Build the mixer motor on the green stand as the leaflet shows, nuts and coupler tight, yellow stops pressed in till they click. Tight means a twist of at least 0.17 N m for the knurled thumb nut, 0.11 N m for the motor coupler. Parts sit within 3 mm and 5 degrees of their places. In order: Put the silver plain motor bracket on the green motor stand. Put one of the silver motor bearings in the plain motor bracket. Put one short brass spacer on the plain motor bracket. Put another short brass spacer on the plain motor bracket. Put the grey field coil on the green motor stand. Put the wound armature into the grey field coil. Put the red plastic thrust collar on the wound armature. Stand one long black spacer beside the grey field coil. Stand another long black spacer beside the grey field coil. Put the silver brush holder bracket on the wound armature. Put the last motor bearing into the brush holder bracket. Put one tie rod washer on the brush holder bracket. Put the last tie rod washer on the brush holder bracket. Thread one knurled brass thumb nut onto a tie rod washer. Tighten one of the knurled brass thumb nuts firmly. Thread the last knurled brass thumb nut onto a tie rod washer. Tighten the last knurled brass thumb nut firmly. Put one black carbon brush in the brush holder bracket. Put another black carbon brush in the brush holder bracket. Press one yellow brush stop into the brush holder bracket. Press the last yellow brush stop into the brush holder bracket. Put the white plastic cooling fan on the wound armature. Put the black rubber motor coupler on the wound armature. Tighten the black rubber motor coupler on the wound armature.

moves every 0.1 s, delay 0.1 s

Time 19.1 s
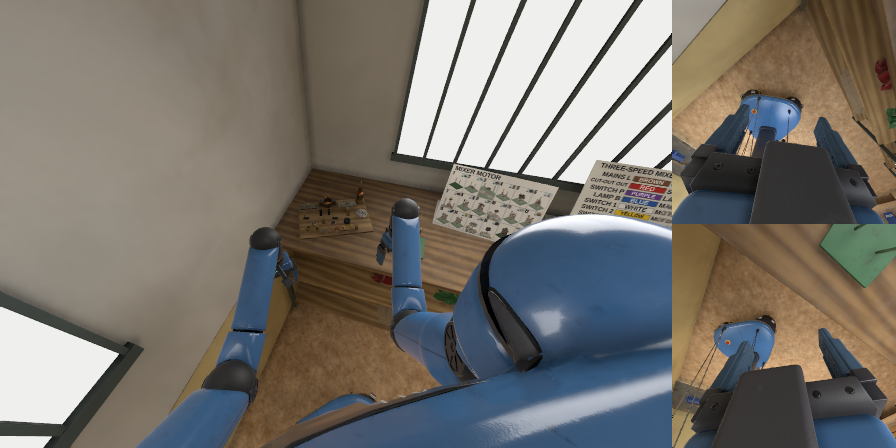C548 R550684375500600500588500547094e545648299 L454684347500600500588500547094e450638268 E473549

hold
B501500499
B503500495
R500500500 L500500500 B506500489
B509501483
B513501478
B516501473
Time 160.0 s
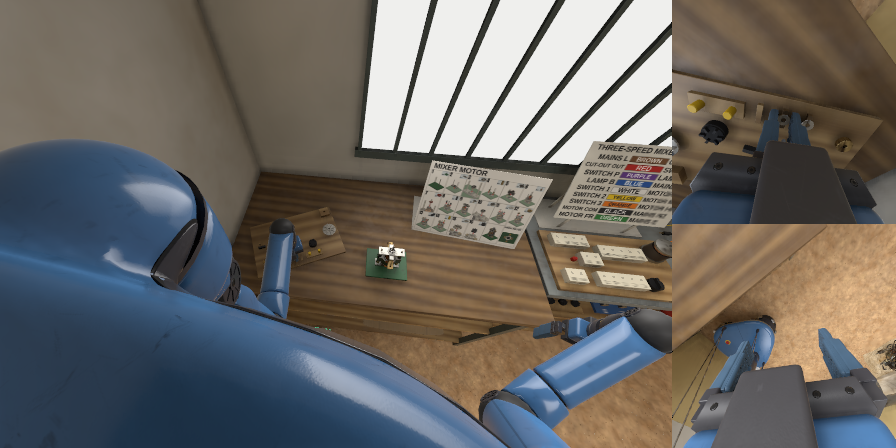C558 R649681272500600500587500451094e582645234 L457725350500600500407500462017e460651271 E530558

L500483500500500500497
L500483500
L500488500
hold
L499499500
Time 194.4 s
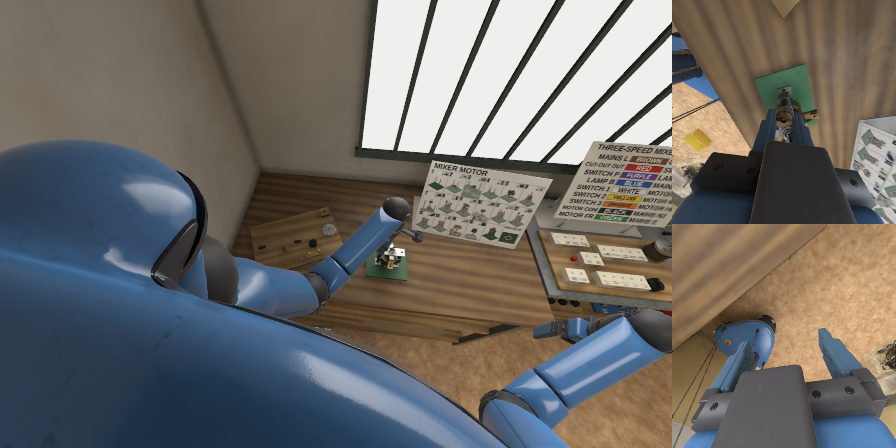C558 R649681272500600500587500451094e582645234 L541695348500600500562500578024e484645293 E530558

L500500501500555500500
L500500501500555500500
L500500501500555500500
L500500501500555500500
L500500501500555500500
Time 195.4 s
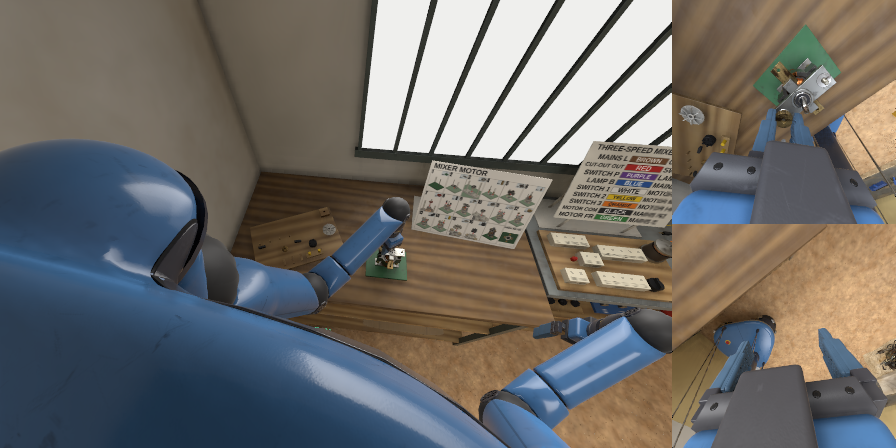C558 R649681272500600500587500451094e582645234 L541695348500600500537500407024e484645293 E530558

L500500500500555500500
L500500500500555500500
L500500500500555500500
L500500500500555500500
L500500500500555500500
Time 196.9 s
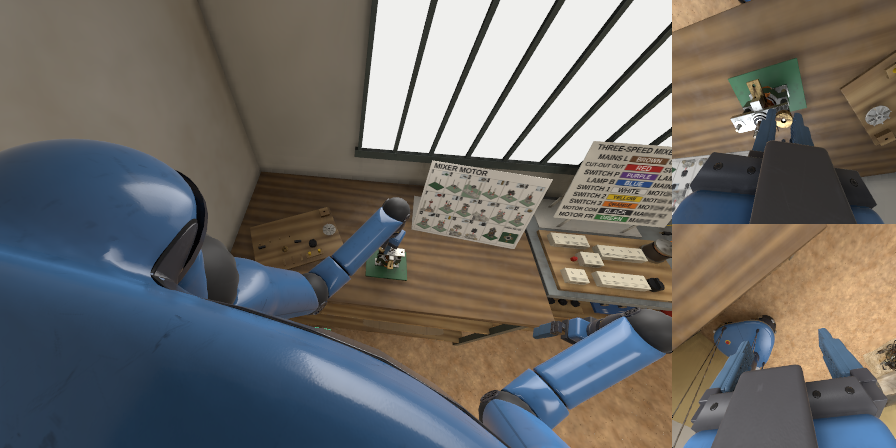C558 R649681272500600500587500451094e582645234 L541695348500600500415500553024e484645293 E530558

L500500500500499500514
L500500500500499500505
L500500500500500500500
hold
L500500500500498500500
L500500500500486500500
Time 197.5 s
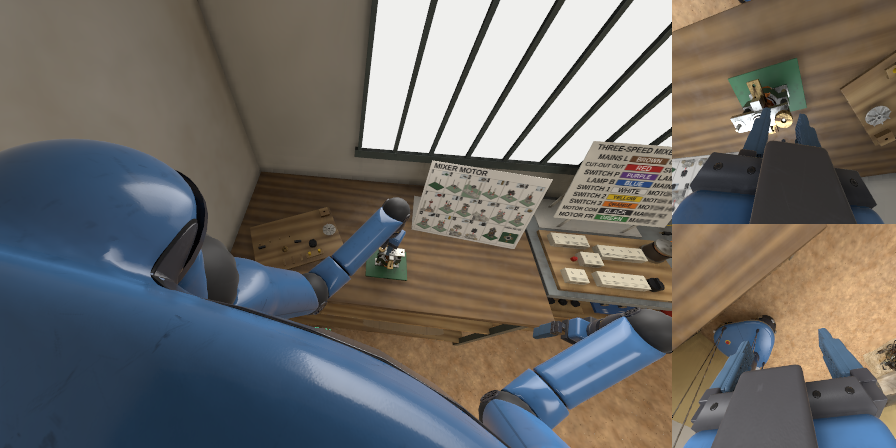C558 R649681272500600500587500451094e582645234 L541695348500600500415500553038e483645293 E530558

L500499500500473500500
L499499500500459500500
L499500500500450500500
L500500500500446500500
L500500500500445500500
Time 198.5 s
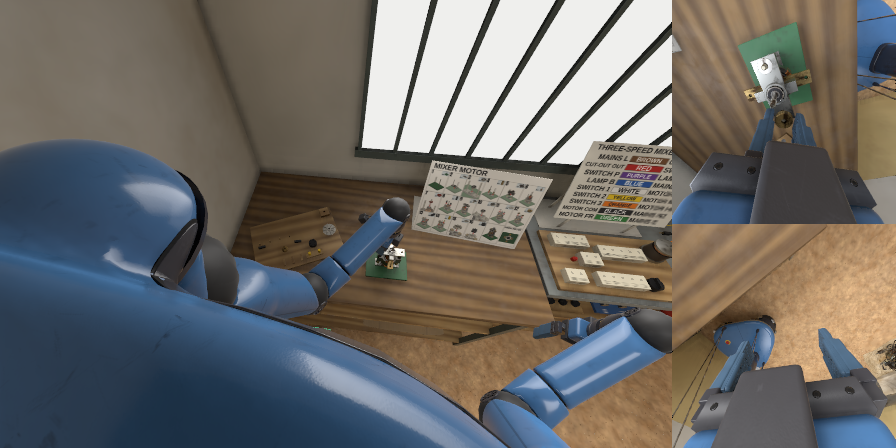C558 R649681272500600500587500451094e582645234 L541695348500600500452500412029e484645293 E530558

L500500500500445500500
L500500500500445500500
L499499500500445500500
L499499500500446500500
L500500500500446500500
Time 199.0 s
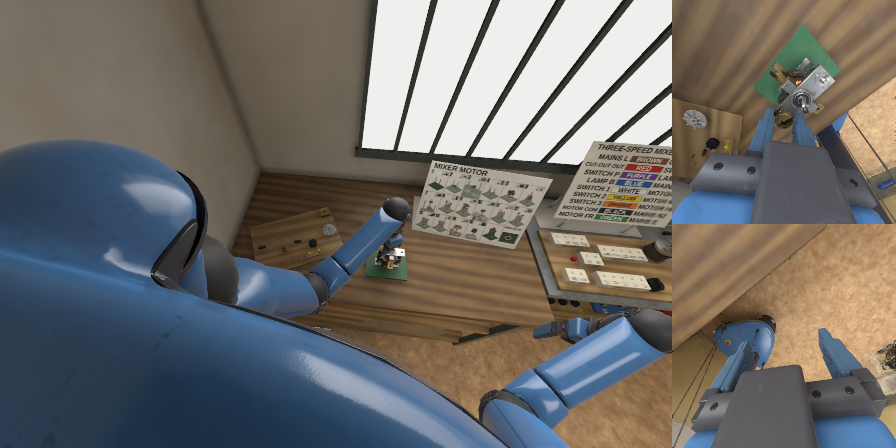C558 R649681272500600500587500451094e582645234 L541695348500600500552500415029e484645293 E530558

L500500500500445500500
L500500500500445500500
L500500500500445500500
L500500500500445500500
L500499500500445500500
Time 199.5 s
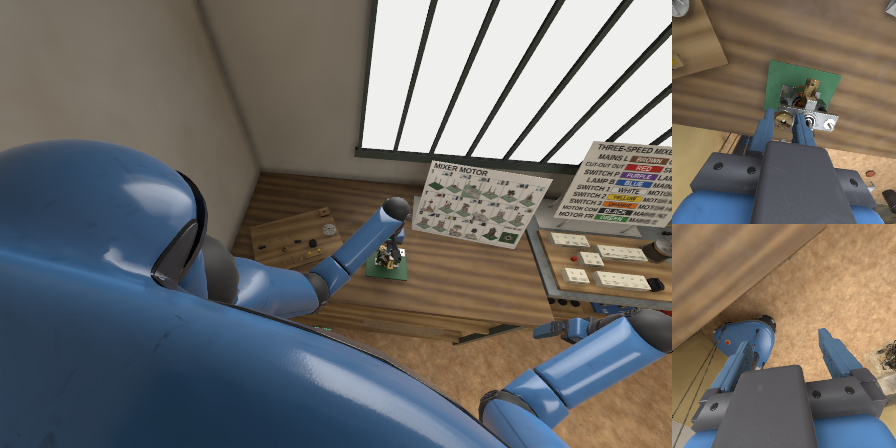C558 R649681272500600500587500451094e582645234 L541695348500600500600500502029e484645293 E530558

L500499499500445500500
L500499499500445500500
L500500500500445500500
L500500500501446500500
L500500500501447500500
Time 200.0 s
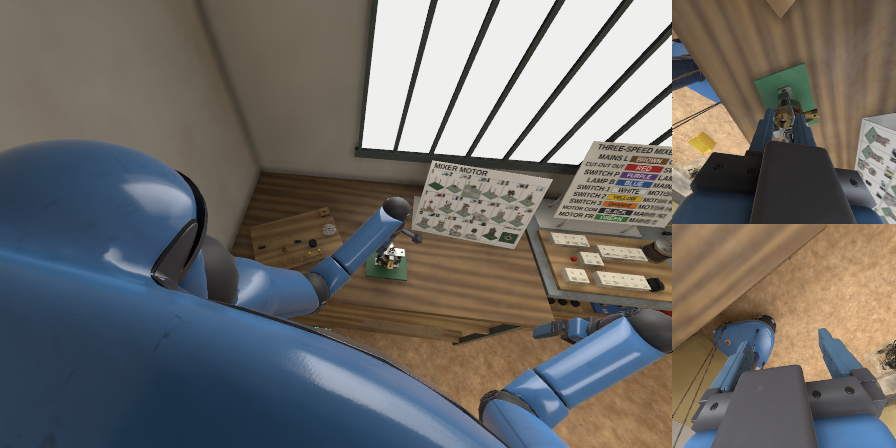C558 R649681272500600500587500451094e582645234 L541695348500600499549501587029e484645293 E530558

L499500500500455500500
L499500500500465500500
L500500500500480500500
hold
hold
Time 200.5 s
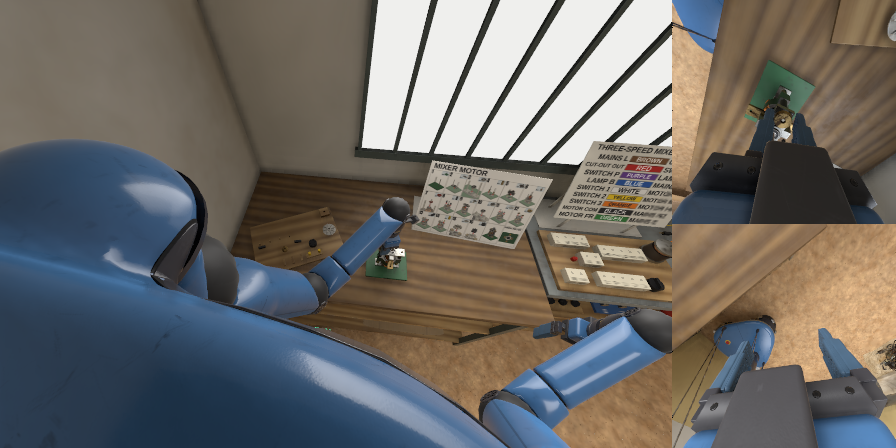C558 R649681272500600500587500451094e582645234 L541695348500600500478500598029e484645293 E530558

L500499500500500500471
hold
hold
hold
hold
hold
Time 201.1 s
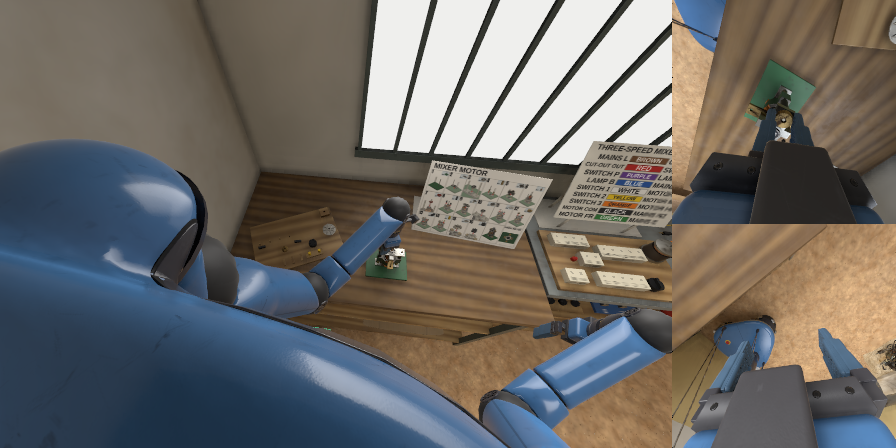C558 R649681272500600500587500451094e582645234 L541695348500600499477500597024e484645293 E530558

L500500500501503500500
L500500500501514500500
L500500500500527500500
L500500500500541500500
L499500500500550500500
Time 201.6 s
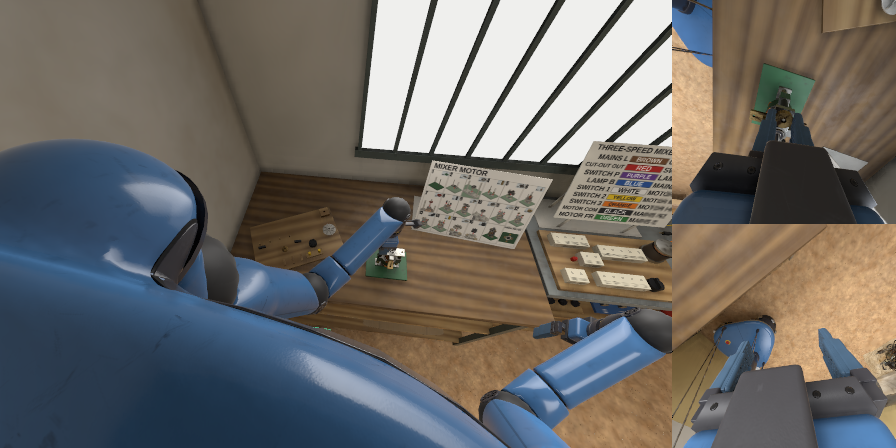C558 R649681272500600500587500451094e582645234 L541695348500600500507500600024e484645293 E530558

L499500500500554500500
L500500500500555500500
L500500501500555500500
L500500501500555500500
L500500501500554500500
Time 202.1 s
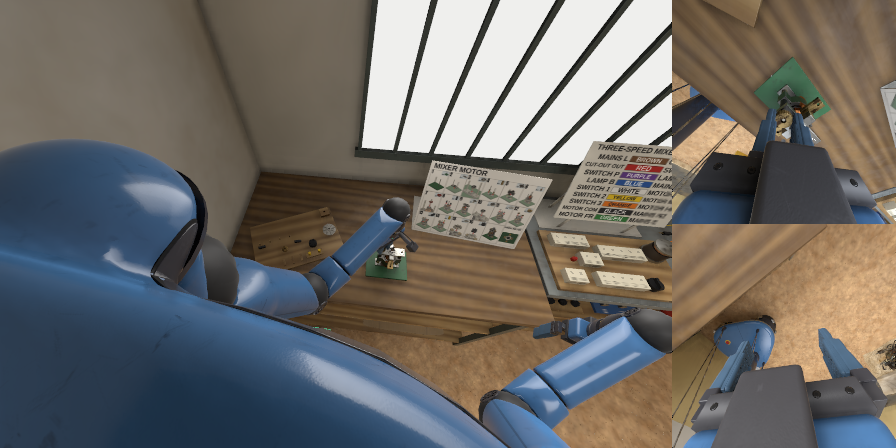C558 R649681272500600500587500451094e582645234 L541695348500600500589500546024e484645293 E530558

L500500501500554500500
L500500501500555500500
L500500501500555500500
L500500501500555500500
L500500501500555500500
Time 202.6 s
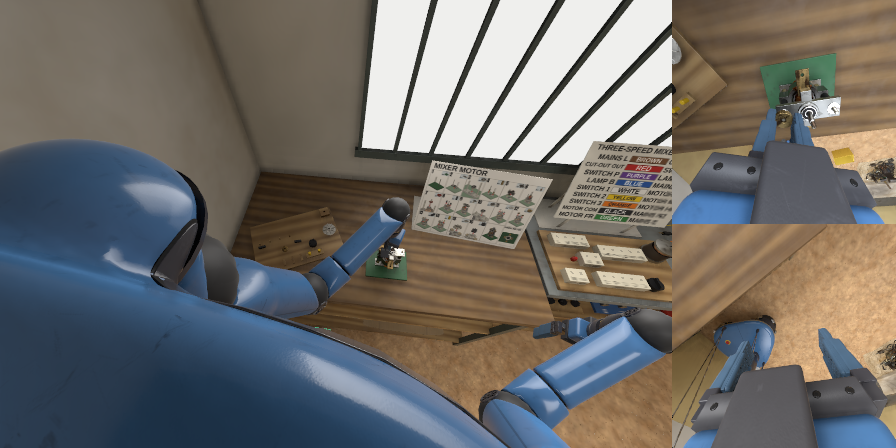C558 R649681272500600500587500451094e582645234 L541695348500600500585500447024e484645293 E530558

L500500501500555500500
L500500501500555500500
L500500501500555500500
L500500500500555500500
L500500500500555500500
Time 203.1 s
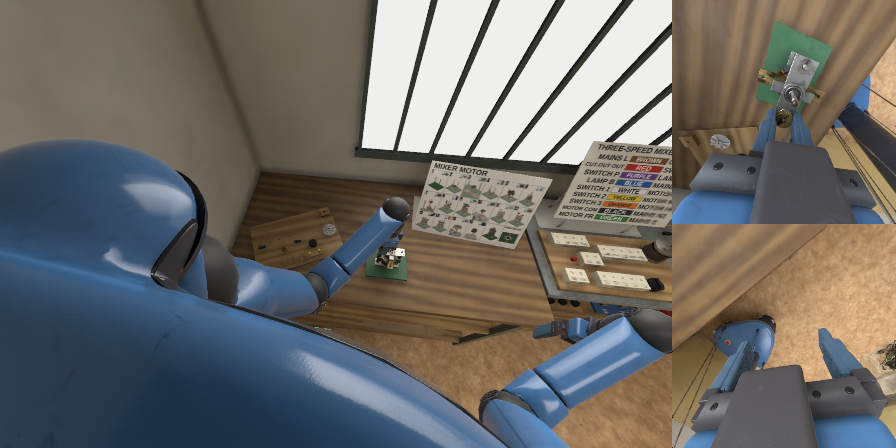C558 R649681272500600500587500451094e582645234 L541695348500600500496500400024e484645293 E530558

L500500500500555500500
L500500500500554500500
L500500500500554500500
L500500500500555500500
L500500500500555500500
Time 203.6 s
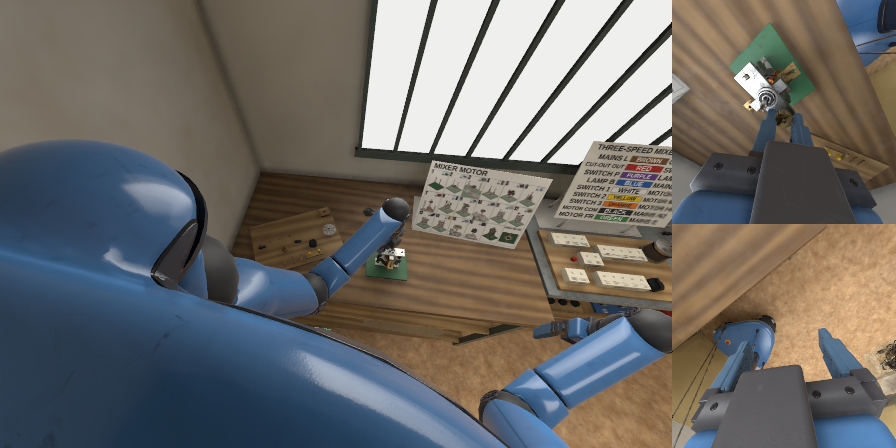C558 R649681272500600500587500451094e582645234 L541695348500600500412500452024e483645293 E530558

L500500500500555500500
L500500500500554500500
L500500500500546500500
L500500500500535500500
L500500500500519500500
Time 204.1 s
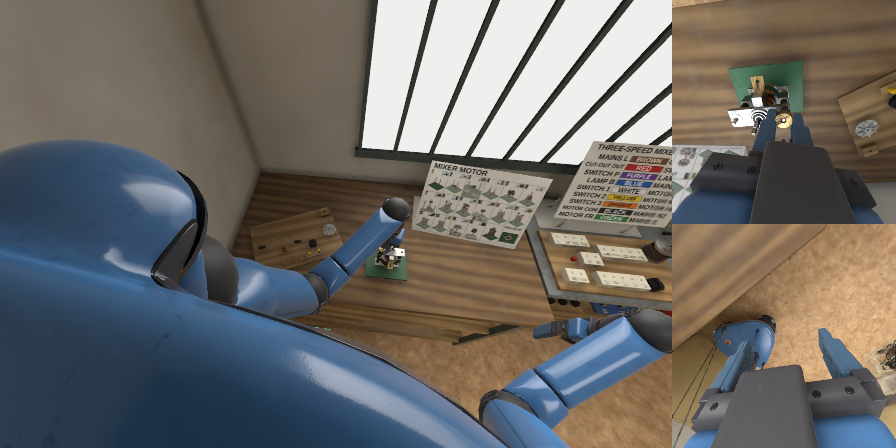C558 R649681272500600500587500451094e582645234 L541695348500600500410500544024e483645293 E530558

L500500500500506500500
hold
hold
L500500500500500500515
L500500500500500500505
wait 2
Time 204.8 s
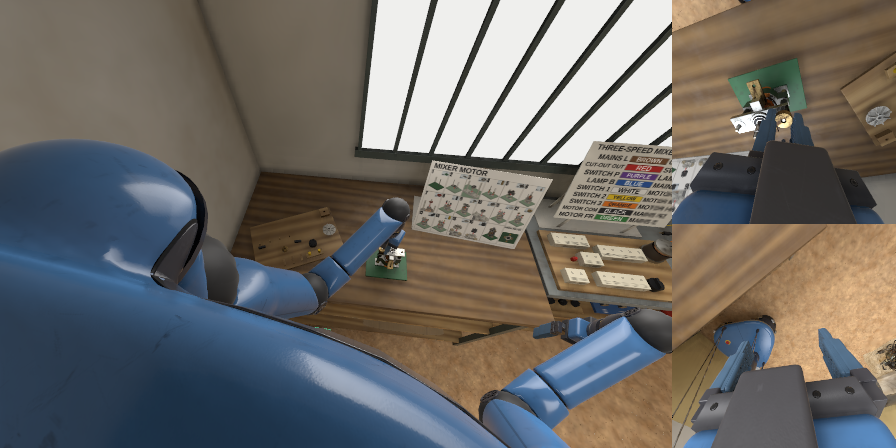C558 R649681272500600500587500451094e582645234 L541695348500600500415500553029e483645293 E530558

L500500500500492500500
L500499500500479500500
L499499500500466500500
L499500500500454500500
L500500500500448500500
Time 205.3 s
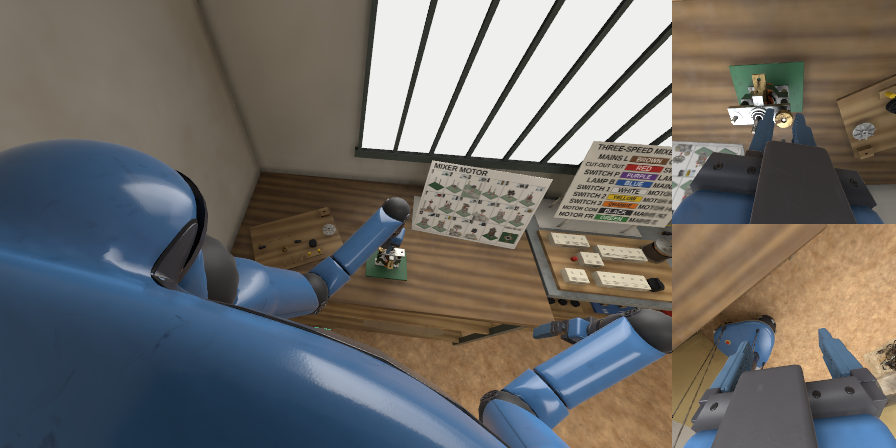C558 R649681272500600500587500451094e582645234 L541695348500600500403500526029e483645293 E530558

L500500500500446500500
L500500500500445500500
L500500499500445500500
L500499499500445500500
L500499500500445500500
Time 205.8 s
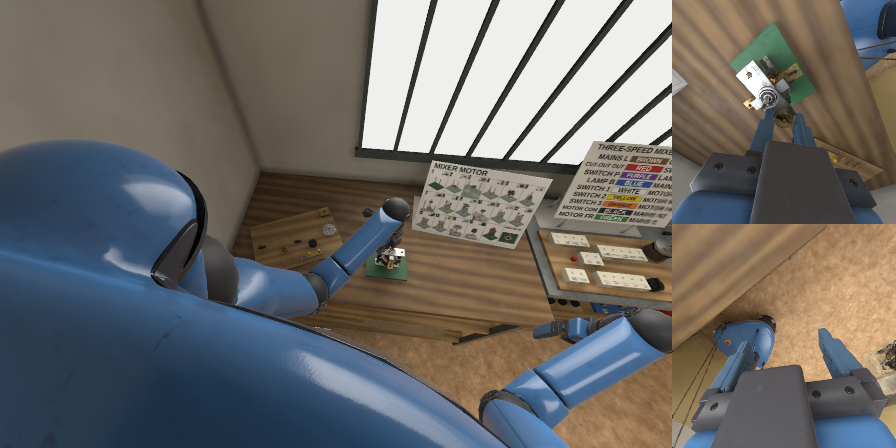C558 R649681272500600500587500451094e582645234 L541696348500600500427500431029e483645293 E530558

L500500500500445500500
L500500500500445500500
L499500500500445500500
L499500500500446500500
L500500500500446500500
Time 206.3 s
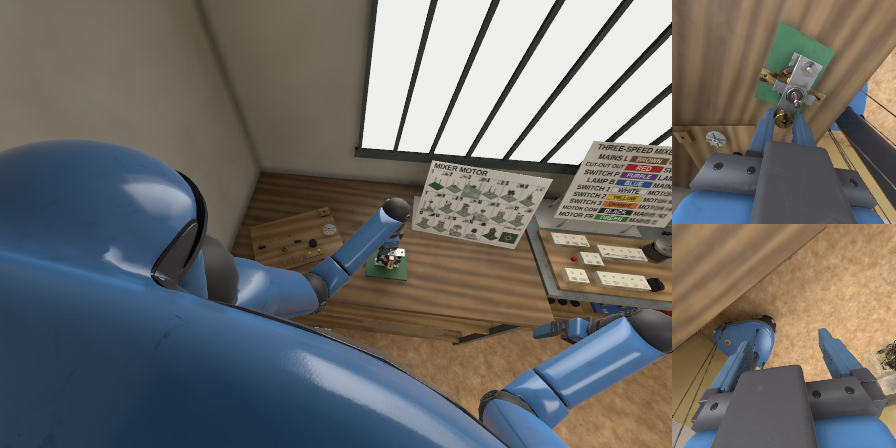C558 R649681272500600500587500451094e582645234 L541696348500600500523500403029e483645293 E530558

L500499500500445500500
L500499500500445500500
L500500500500445499500
L500500500500445499500
L500500500500445500500
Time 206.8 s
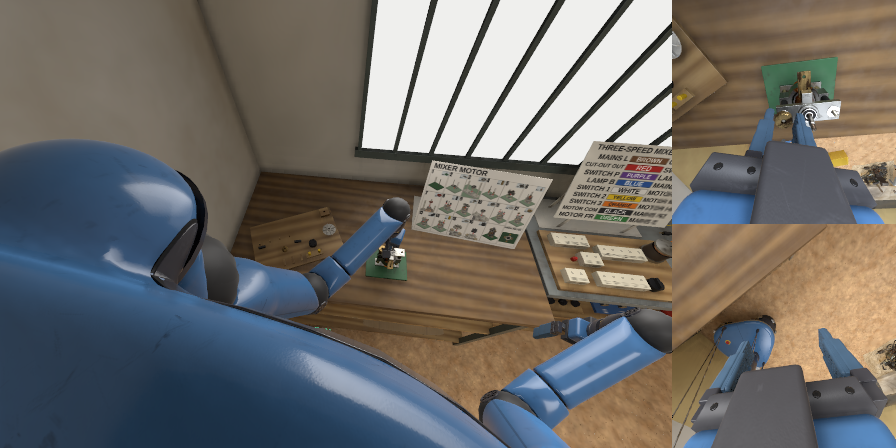C558 R649681272500600500587500451094e582645234 L541696348500600500598500481029e483645293 E530558

L500499500500445500500
L500499499500445500500
L500500499500445500500
L500500500500445500500
L500500500500446500500
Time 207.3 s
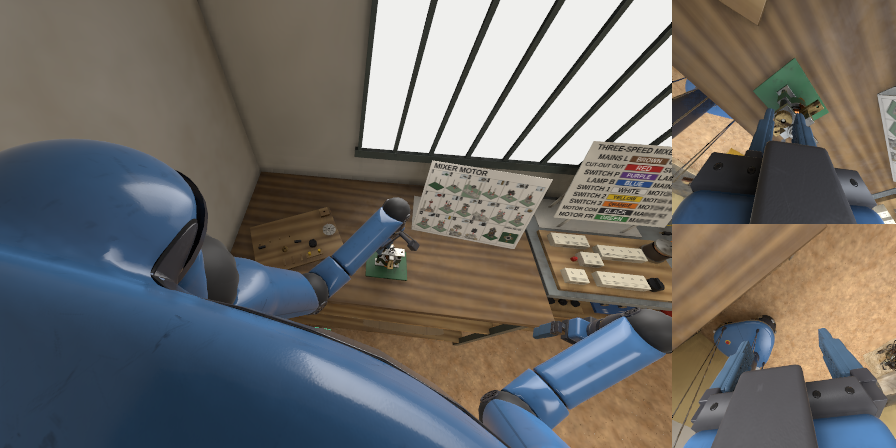C558 R649681272500600500587500451094e582645234 L541695348500600500573500568029e484645293 E530558

L499500500500446500500
L499500500500450499500
L500499500500459499500
L500499500500473500500
L500500500500488500500
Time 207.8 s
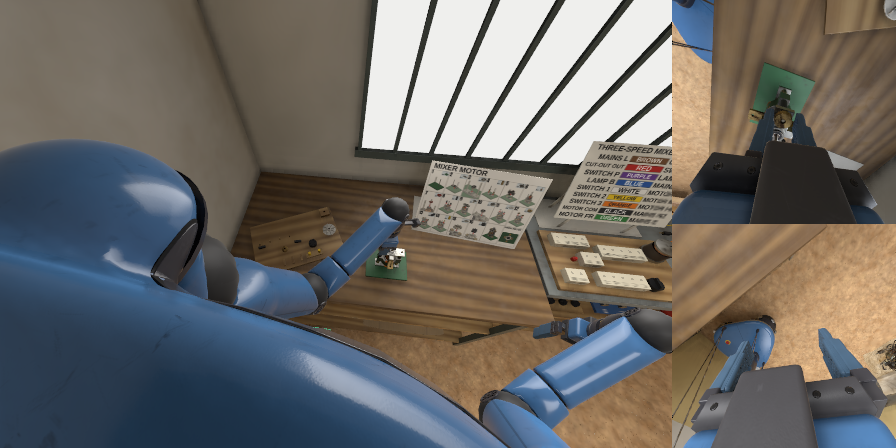C558 R649681272500600500587500451094e582645234 L541696348501600500488500599029e483645293 E530558

hold
hold
L500499500500500500471
hold
hold
hold
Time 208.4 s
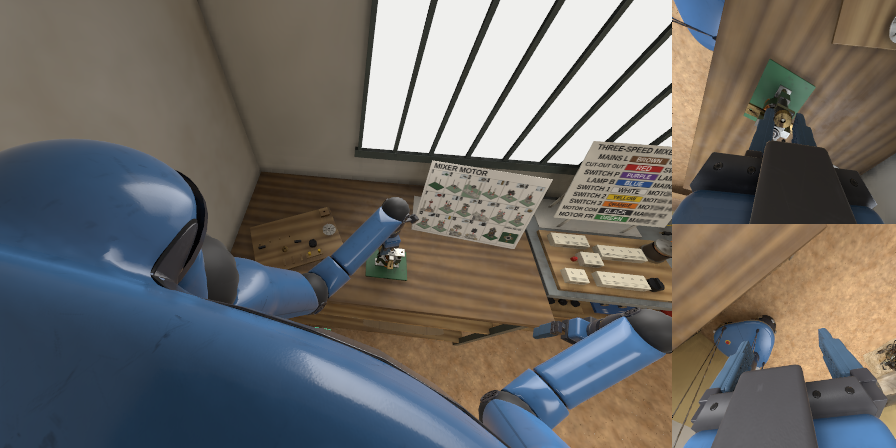C558 R649681272500600500587500451094e582645234 L541695348501600500477501597024e483645293 E530558

hold
hold
L500500500500508500500
L500500500500521500500
L500500500501534500500
L499500500501546500500
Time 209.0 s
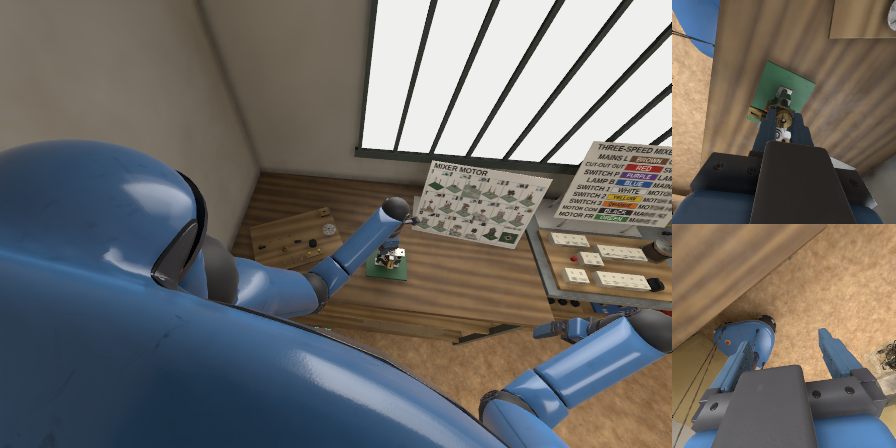C558 R649681272500600500587500451094e582645234 L541695348500600500492500600024e483645293 E530558

L499500500500553500500
L500500500500554500500
L500500501500555500500
L500500501500555500500
L500500501500555500500
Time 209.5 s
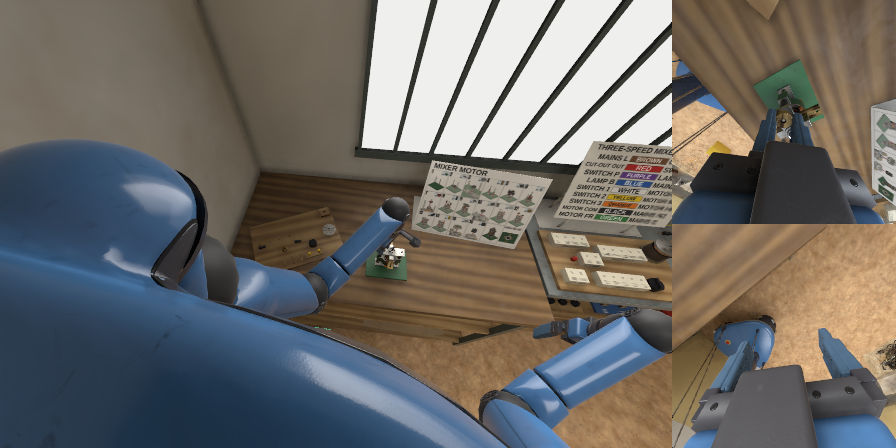C558 R649681272500600500587500451094e582645234 L541695348500600500577500563024e483645293 E530558

L500500501501555500500
L500500501501555500500
L500500501500554500500
L500500501500554500500
L500500501500555500500
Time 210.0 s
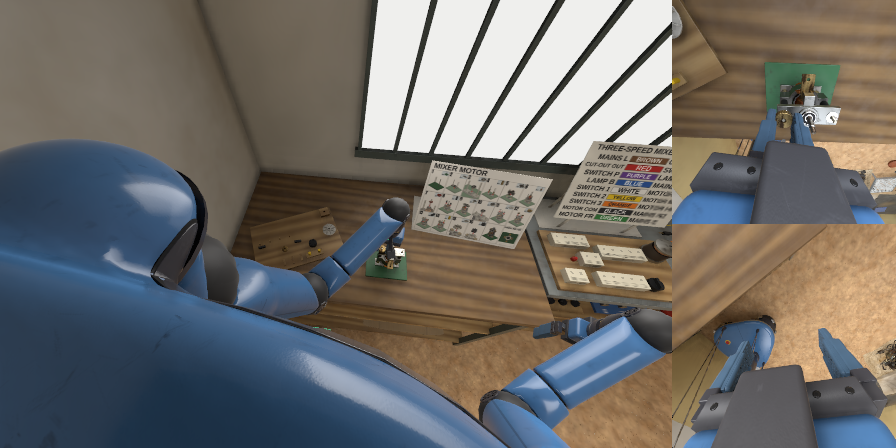C558 R649681272500600500587500451094e582645234 L541696348500600500590500456024e484645293 E530558

L500500501500555500500
L500500501500555500500
L500500501500555500500
L500500501500555499500
L500500500500555499500
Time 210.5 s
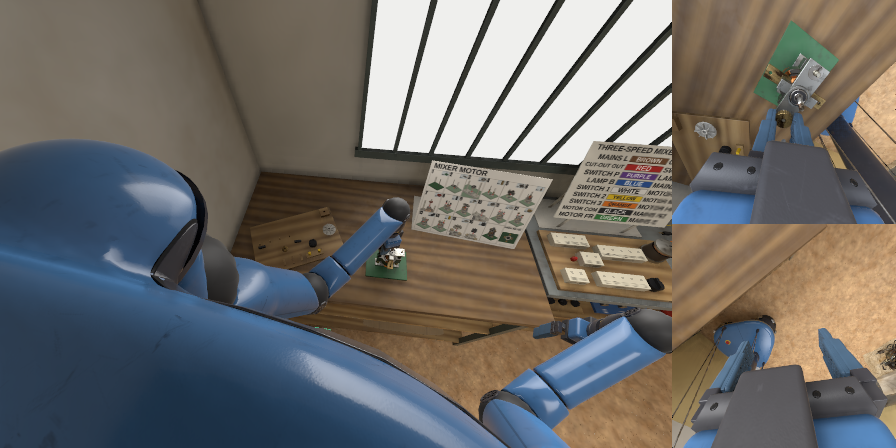C558 R649681272500600500587500451094e582645234 L541696348500600500517500401024e484645293 E530558

L500500500500555500500
L500500500500555500500
L500500500500555500500
L500500500500554500500
L500500500500555500500
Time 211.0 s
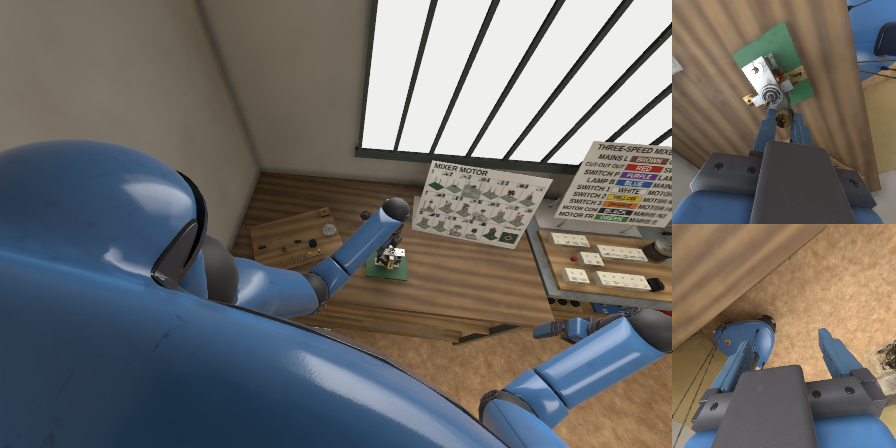C558 R649681272500600500587500451094e582645234 L541696348500600500417500444024e483645293 E530558

L500500500500555500500
L500500500500555500500
L500500500500550500500
L500500500500541500500
L500500500500527500500
